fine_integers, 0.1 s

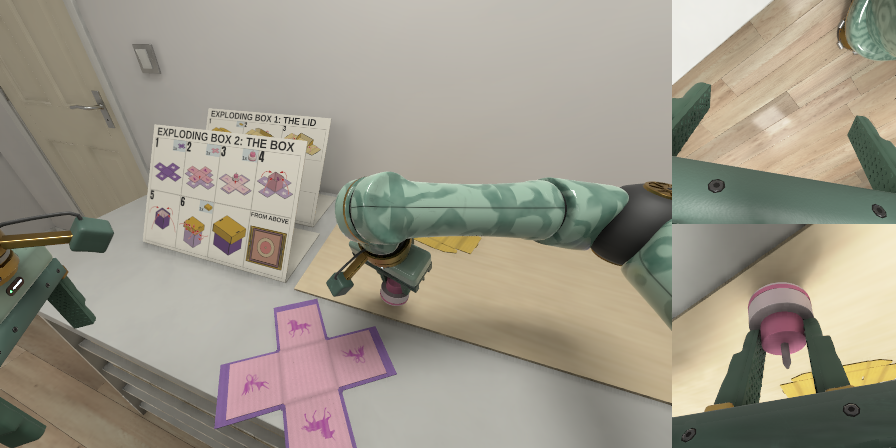R 529 -180 81, 27 -35 -90, 80 60 0, 32. L 423 242 151, 0 1 -100, -98 -18 0, 110. Base. Camera 235 -16 418, 81 -15 -56, -18 -98 0
52880,-17956,8136,12128,24328,-2797,3182,42283,24168,15065,-24094,20141,105,11000,0,0,0

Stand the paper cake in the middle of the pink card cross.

50491,-12941,7879,11362,24653,-2623,2800,42265,24162,15062,-24096,20140,88,11000,-11,1,0
